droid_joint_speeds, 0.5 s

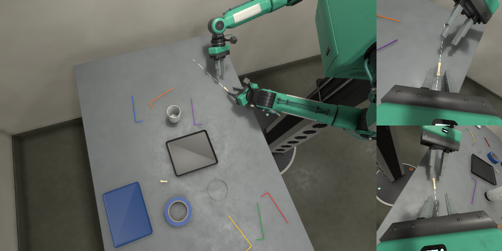R joints -1 28 -27 95 73 -77 51, 371 -130 69, -20 71 -68, 61 63 48, 30. L joints -33 -7 -22 103 15 -34 135, 310 -47 41, 53 -52 -67, -70 -71 0, 26. Torso joints 930. Base. Camera 520 510 1029, -1 -34 -94, -100 -6 3

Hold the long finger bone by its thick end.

[0.00, 0.00, 0.00, 0.00, 0.00, 0.00, 0.00, 0.73, 0.04, -0.01, 0.00, -0.08, 0.02, 0.05, -0.01, 0.76, 0.000, 0.000, 0.000, 0.000]
